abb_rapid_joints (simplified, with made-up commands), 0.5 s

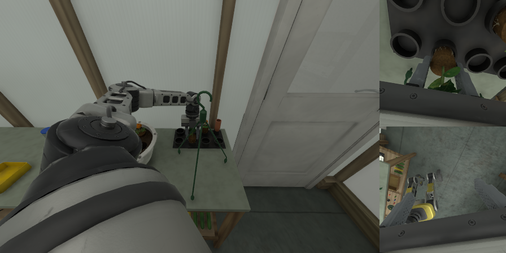R joints -8 138 36 86 139 -109 24, 348 -316 1317, 0 0 -100, 0 -100 0, 110. L joints 56 74 -72 78 -87 79 -124, 393 479 859, -9 -14 -99, 82 -57 0, 43. Torso joints 440. Base. Head 55 38. Camera 89 71 1326, 45 64 -62, 82 -57 0
T_ROB_R: MoveAbsJ [-8.4,137.7,36.2,85.9,138.7,-109.0,24.3], v10, fine, tool0;
T_ROB_R: g_MoveTo 110.0;
T_ROB_L: MoveAbsJ [56.5,74.4,-72.0,78.1,-86.9,79.3,-123.5], v10, fine, tool0;
T_ROB_L: g_MoveTo 43.4;
Set_torso [440.2];
Set_base [0.0,0.0,0.0];
Set_head [55.0,38.1];

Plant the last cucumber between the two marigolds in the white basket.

T_ROB_R: MoveAbsJ [-8.3,137.7,36.2,85.9,138.7,-109.1,24.3], v10, fine, tool0;
T_ROB_L: MoveAbsJ [57.2,75.0,-71.5,79.0,-86.8,80.5,-123.3], v10, fine, tool0;
T_ROB_L: g_MoveTo 37.8;
